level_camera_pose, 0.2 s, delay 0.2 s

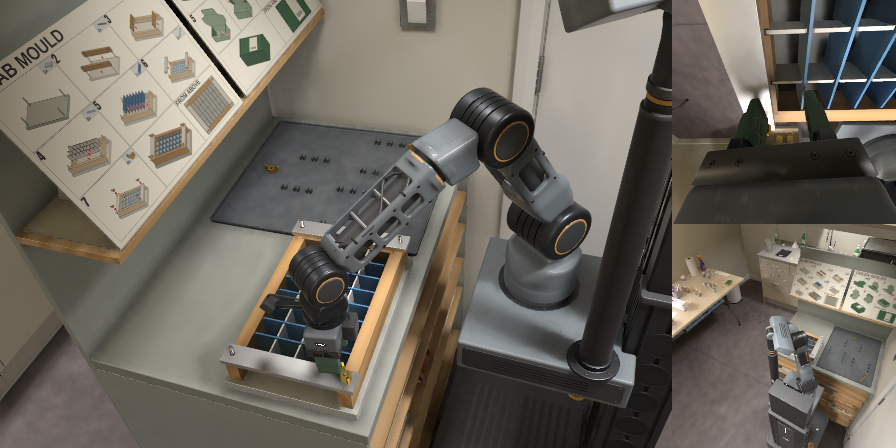R -97 867 644, 0 100 0, 18 0 98, 47. Base. Camera 968, -7 67 74, 99 10 0
R476717411500600500518500598047 B500500500

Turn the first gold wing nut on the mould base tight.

R490717408500600500512500599046
